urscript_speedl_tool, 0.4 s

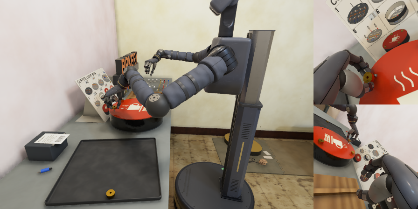R -56 295 1400, -25 90 -36, -51 -44 -74, 35, tips 15 22 125, 24 71 126, 6 72 125, -10 40 66, -21 39 60. L -237 386 936, -1 100 1, 100 1 -9, 20, tips 16 -28 124, 24 -63 125, 6 -63 125, -10 -42 56, -22 -42 51. Base. Camera 504, 0 37 93, 100 0 0

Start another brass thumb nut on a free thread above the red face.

speedl(in_tool([0.000, 0.000, 0.000, 0.00, 0.00, 0.00]), a=5) # right
rq_move(162) # right
set_thumb([0.000, 0.000, 0.000]) # right
set_index([0.000, 0.000, 0.000]) # right
set_middle([0.000, 0.000, 0.000]) # right
set_ring([0.000, 0.000, 0.000]) # right
set_little([0.000, 0.000, 0.000]) # right
speedl(in_tool([0.004, -0.003, 0.003, 0.00, 0.00, 0.00]), a=5) # left
rq_move(241) # left
set_thumb([-0.001, -0.005, -0.002]) # left
set_index([0.000, 0.003, -0.001]) # left
set_middle([-0.001, 0.003, -0.002]) # left
set_ring([0.000, 0.000, 0.000]) # left
set_little([0.000, 0.000, 0.000]) # left
set_base([0.000, 0.000, 0.000])
